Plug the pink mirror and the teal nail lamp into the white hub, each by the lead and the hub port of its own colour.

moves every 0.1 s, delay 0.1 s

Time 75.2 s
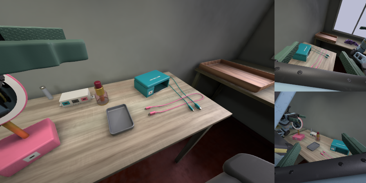C539 R578498269413507549546473585110e631568266 L472505284575506566566504425110e384563241 E480538

hold
E509506
E530519
E552532
E560536
E545527
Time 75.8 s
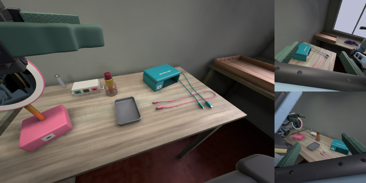C545 R585496255423507563560473576110e637565244 L482502288585506552552504415110e389561261 E490544

hold
hold
hold
hold
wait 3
R500497499 L500497500
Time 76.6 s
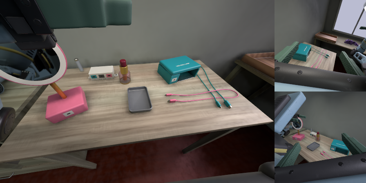C548 R587494248428507570566473570110e638564233 L488501290589506545544504411110e392559271 E495547

R500492499e500492499 L500491499e502493499
R500486499e499487499 L500485498e502487497
R500481499e499482499 L500481499e501482496
R500477499e501478498 L500477500e502479498
R500472500501500500500e502474495 L500472500501500500500e503475500
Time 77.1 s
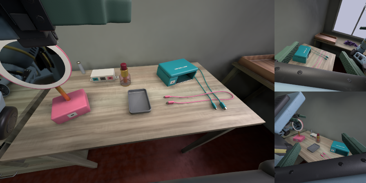C548 R587493250428506569566473570110e638565234 L488499292589506545544504410110e393560272 E495547

R500475500e502477496 L500475500e502476499
R500480500e500481498 L500480500e501481498
R500483500e499484499 L500483500e501483497
R500482500e499482499 L500481500e501481497
R500480500e500480498 L500480500e501480497
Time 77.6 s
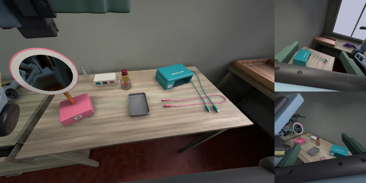C548 R587493253428506570566473570110e638563235 L488499294589506545544505411110e394559274 E495547

R500480500e500480499 L500480500e500480497
R500480500e500480498 L500480500e500480497
R500479500e500480498 L500480500e501479497
R500479500e500480499 L500479500e501479497
R500480500e499481499 L500480500e500480497
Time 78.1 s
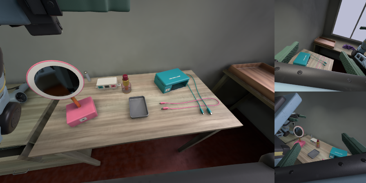C548 R587492256428506570566473570110e638564238 L487499298589506545544505411110e394560276 E495547

R500480500e499481499 L500480500e500480496
R500479500e499480499 L500479500e500479495
R500479500e499479499 L500478500e500478495
R500481501e498481499 L500481501e499480494
R500485501e496485501 L500487501e498485492
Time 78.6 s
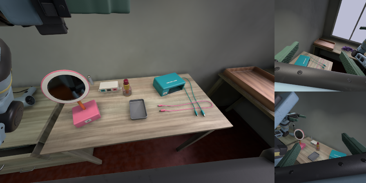C548 R586494260428506570566473570110e637565241 L487500302589506545544505411110e393560277 E495547

R500491502499500500500e496491502 L500493502499500500500e499491492
R500498502 L499499502
hold
hold
R500498499
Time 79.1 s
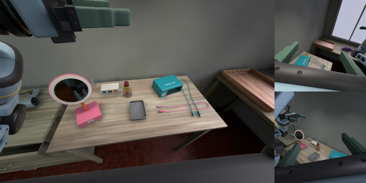C548 R586497263428507569566474570110e636568244 L487504305589506545544504410110e393563277 E495547

hold
hold
B500497501
B499493502
B499488504
B499483505
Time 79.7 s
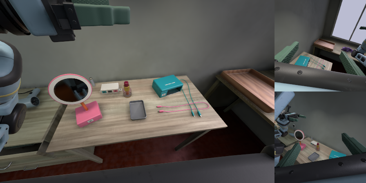C548 R586497263428507569566473570110e637568244 L487503304589506545544504410110e394563277 E495547

B498479506
B498475507
B498472509
B497469510
B497466511
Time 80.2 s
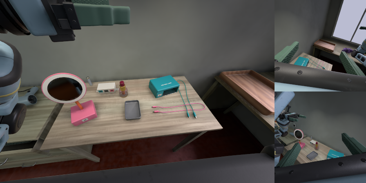C548 R586497263428507569566473570110e636568244 L487503304589506545544504410110e393563277 E495547

B497464511
B497463511
B497463511
L500500500 B497463512
B497463512
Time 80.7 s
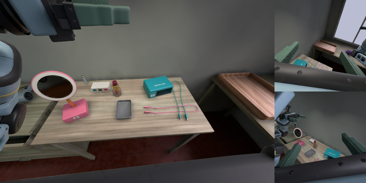C548 R586497263428507569566473570110e638568245 L487503304589506545544504411110e394563277 E495547

B497464511
B497466510
B497469509
B498472509
B498475508
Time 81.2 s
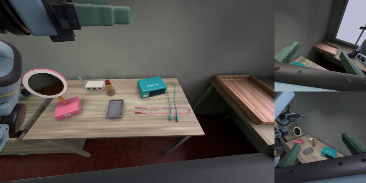C547 R586497263428507569566473570110e636568244 L487503304589506545544504411110e392563277 E495547

B498478507
B498482505
B499487504
B500492503
hold
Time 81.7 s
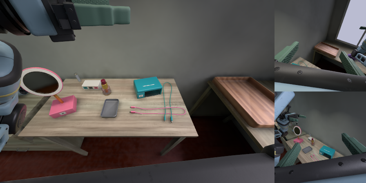C547 R586497263428506569566474570110e636568244 L487503304589506545544504411110e392563277 E495547

hold
hold
hold
hold
hold
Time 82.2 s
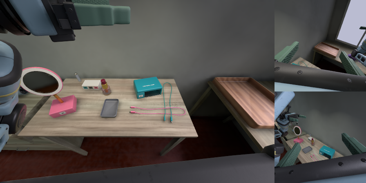C548 R586497263428507569566473570110e636568244 L487503304589506545544504410110e393563277 E495547

hold
hold
R499504504498499499460 L496502499498500501460
R497510509495497497460 L490506498496500501460
R490521517491495493460 L481513499493499502460
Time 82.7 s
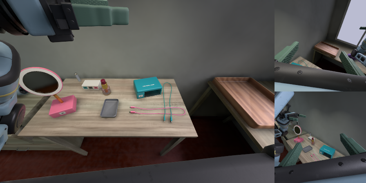C548 R585500266427512567563475574081e636568244 L484505304589509544545501410089e391563276 E495547

R482532524489494490460 L474521500490497504460
R474539528489494489473 L466528500488495506468
R470544529490494488500 L461533501487494507500
R469545528490493488500 L460535501488493507500
R468545527490493489500 L460535502488492507500
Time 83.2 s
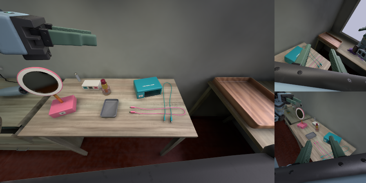C548 R570522281425540552548479585046e634573244 L465521304582529550555487417050e377567263 E495547

R467544527491494489500 L460536503489491507500
R467543525492494489500 L461535503490490507500
R469541523493494490500 L463533502491490507500
R472537521494495492500e509477496 L466530502492490506500
R475533519495496493500e509470498 L470527503494491505500
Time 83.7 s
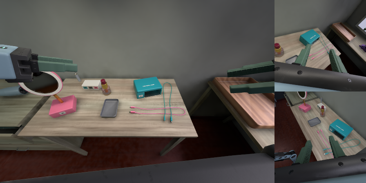C548 R554544294429560537535485592046e637567242 L445539306568546557570481431050e364568244 E495547

R477529517495496493500e502481512 L473524503495492505500
R479527516496496494500e487504530 L474523502496492504500
R476529518496496494500e476521541 L472525503496491504500
R470535521495495492500e469524546 L467530504495489505500
R466540523494494491500 L462533504495487505500e490496465
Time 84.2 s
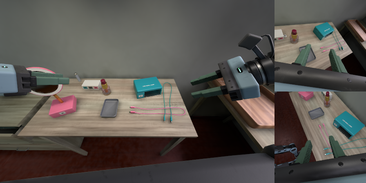C548 R542559303434571526526489596046e629570258 L431552308555555563581482445050e357567228 E495547

R464542523494494491500 L460535504496486505500e492496464
R464543522494494491500 L460535504497486505500e494498466
R464542522495495492500 L461534504498485505500e498504471
R463543522495495492500 L461535504499485505500e503514476
R463542521495494492500 L461535505500485505500
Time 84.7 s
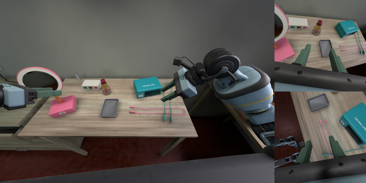C548 R522582315445583510514497599046e608579277 L409570310531563571594488469050e355569211 E495547

R463543521496494492500 L460536506501485505500
R463543521496495493500 L461535506502485504500
R462542520497495493500 L462534505503485504500
R461542518498496493500 L462534506505485504500
R462541516500497494500 L464532507506486504500
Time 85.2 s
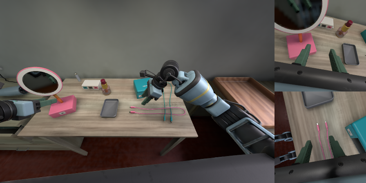C548 R501606326457590499504503600046e585584287 L388589314506560580600496496050e362584201 E495547

R465539513501498495500 L470528507507487503500
R471532509502498496500 L478522507506490503500
R480523505503500498500 L487515506505494502500
R490514502 L494507505504497502500
L499503502
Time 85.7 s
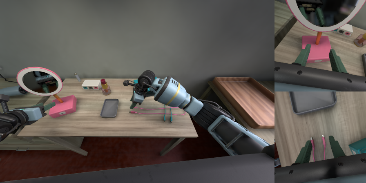C548 R488621330463593500502500600046e571586289 L377600317490552585599500512050e370594198 E495547

R499501500
L500500500
hold
hold
R501505502500500500476 L498504509
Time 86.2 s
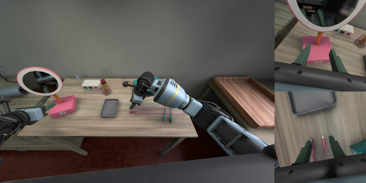C548 R488621330462593501502500600046e571587289 L377600318490552585599500512050e370595198 E495547

R500511503500501500500 L496509519
R499517504 L495513528
R498519504500501500500 L494516533
R497519503 L495516532500501500500
R495516501 L496515527
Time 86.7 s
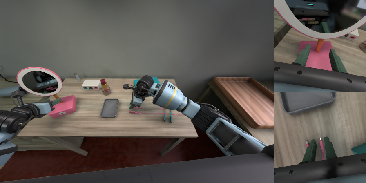C548 R487630332463593501503500600022e570589287 L375607332490552585599500511050e371597210 E495547

R495512500 L498512519
R496508499 L499508513
R497508499 L499504507
hold
L499501501
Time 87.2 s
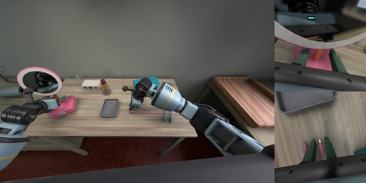C547 R486632333463593501503500600022e568590287 L374611338491552585599500511050e373599216 E495547

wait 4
L498501502
hold
hold
hold
R496504499500500500478 L500500501500500500460
R497500499 L500500501500500500460
